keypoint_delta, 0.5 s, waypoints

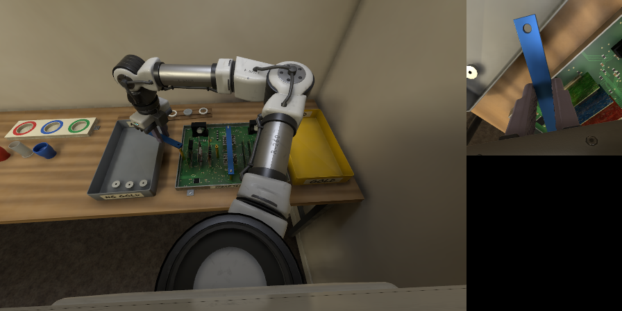R -240 460 408, 0 100 0, 49 0 87, 19. Base. Head -2 54. Camera 1410, 0 81 58, 100 0 0

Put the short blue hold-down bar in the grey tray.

R377533506499501525497501476
